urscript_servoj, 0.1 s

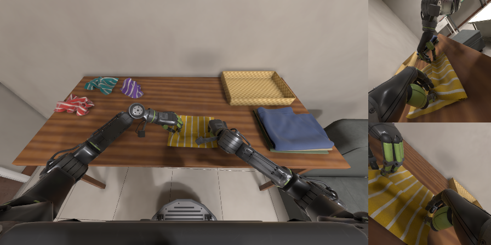R joints 21 35 -48 118 0 -72 53, 469 -137 786, 22 -1 -97, 97 7 22, 13, tips 15 33 124, 21 61 126, 4 61 125, -12 59 121, -28 61 109. L joints 39 30 -48 84 91 -57 -62, 486 43 789, 9 -31 -95, -7 95 -31, 13, tips 15 -33 124, 21 -61 125, 4 -61 125, -13 -60 121, -28 -62 109. Torso joints 390. Base. Head 0 52. Camera 97 0 1352, 62 0 -79, 0 -100 0
servoj([0.3752, 0.6137, -0.8377, 2.0592, 0.0045, -1.2586, 0.9311]) # right
rq_move(221) # right
set_thumb([0.015, 0.033, 0.124]) # right
set_index([0.021, 0.061, 0.126]) # right
set_middle([0.004, 0.061, 0.125]) # right
set_ring([-0.012, 0.059, 0.121]) # right
set_little([-0.028, 0.061, 0.109]) # right
servoj([0.6877, 0.5217, -0.8422, 1.4643, 1.5933, -1.0013, -1.0865]) # left
rq_move(221) # left
set_thumb([0.015, -0.033, 0.124]) # left
set_index([0.021, -0.061, 0.125]) # left
set_middle([0.004, -0.061, 0.125]) # left
set_ring([-0.013, -0.060, 0.121]) # left
set_little([-0.028, -0.062, 0.109]) # left
set_torso([0.390])
set_base([0.000, 0.000, 0.0000])
set_head([0.0000, 0.9060])

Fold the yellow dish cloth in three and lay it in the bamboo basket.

servoj([0.3727, 0.6154, -0.8376, 2.0628, 0.0041, -1.2598, 0.9322]) # right
rq_move(213) # right
set_thumb([0.015, 0.032, 0.124]) # right
set_index([0.021, 0.062, 0.126]) # right
set_middle([0.004, 0.062, 0.125]) # right
set_ring([-0.013, 0.062, 0.122]) # right
set_little([-0.028, 0.064, 0.109]) # right
servoj([0.6870, 0.5239, -0.8407, 1.4651, 1.5949, -1.0025, -1.0881]) # left
rq_move(212) # left
set_thumb([0.015, -0.031, 0.125]) # left
set_index([0.021, -0.062, 0.126]) # left
set_middle([0.004, -0.062, 0.125]) # left
set_ring([-0.013, -0.061, 0.121]) # left
set_little([-0.027, -0.064, 0.109]) # left
set_base([0.000, 0.000, 0.0001])
set_head([0.0019, 0.9049])
